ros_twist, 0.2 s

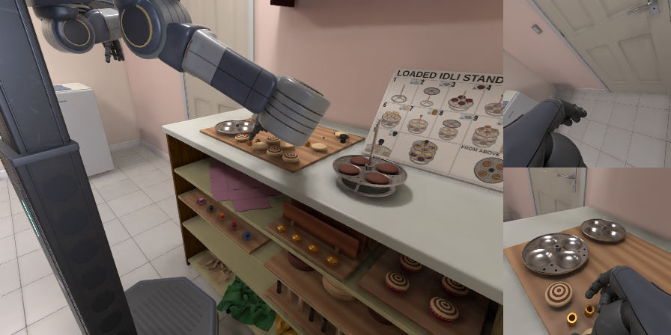R 452 -155 937, -17 47 -87, 94 34 0, 34, tips 15 13 125, 15 80 125, 7 43 74, -10 40 66, -21 39 60. L 335 504 1166, 0 0 -100, -79 -61 0, 96, tips 15 12 123, 21 -106 124, 4 -106 125, -13 -107 122, -28 -104 102. Base. Camera -237 -687 1230, 70 56 -44, 62 -78 -1

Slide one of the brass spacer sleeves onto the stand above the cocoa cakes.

right_twist: {linear: {x: -0.007, y: 0.015, z: -0.033}, angular: {x: 0.00, y: 0.00, z: 0.00}}
right_gripper: {position: 0.028}
right_thumb: {thumb_x: 0.006, thumb_y: 0.010, thumb_z: 0.000}
right_index: {index_x: 0.000, index_y: -0.008, index_z: 0.005}
right_middle: {middle_x: 0.000, middle_y: 0.000, middle_z: 0.000}
right_ring: {ring_x: 0.000, ring_y: 0.000, ring_z: 0.000}
right_little: {little_x: 0.000, little_y: 0.000, little_z: 0.000}
left_twist: {linear: {x: 0.000, y: 0.000, z: 0.000}, angular: {x: 0.00, y: 0.00, z: 0.00}}
left_gripper: {position: 0.096}
left_thumb: {thumb_x: 0.000, thumb_y: 0.000, thumb_z: 0.000}
left_index: {index_x: 0.000, index_y: 0.000, index_z: 0.000}
left_middle: {middle_x: 0.000, middle_y: 0.000, middle_z: 0.000}
left_ring: {ring_x: 0.000, ring_y: 0.000, ring_z: 0.000}
left_little: {little_x: 0.000, little_y: 0.000, little_z: 0.000}
cmd_vel: {linear: {x: 0.000, y: 0.000}, angular: {z: 0.00}}
